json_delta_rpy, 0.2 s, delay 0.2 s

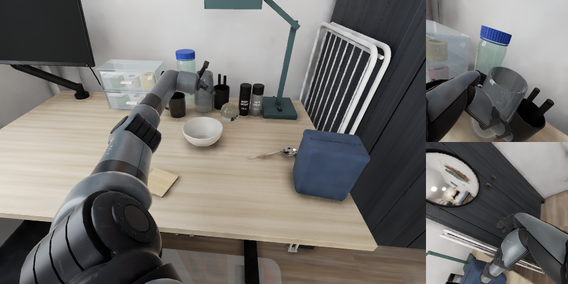R 578 -63 211, 37 93 -7, 89 -38 -24, 96, tips 17 -13 122, 29 106 124, 6 107 125, -18 107 121. L 653 786 106, 79 5 -61, 6 -100 0, 96, tips 17 13 122, 29 -107 123, 6 -107 124, -18 -107 121. Camera 105 67 491, 51 61 -60, 77 -64 0

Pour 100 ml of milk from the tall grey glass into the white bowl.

{"left": {"position": {"x": 0.5, "y": -0.6, "z": 0.2}, "thumb": {"thumb_x": -1.0, "thumb_y": 0.0, "thumb_z": 0.5}, "index": {"index_x": 0.4, "index_y": 0.2, "index_z": -0.3}, "middle": {"middle_x": 0.0, "middle_y": 1.2, "middle_z": -0.2}, "ring": {"ring_x": 0.4, "ring_y": 2.9, "ring_z": -0.1}}}
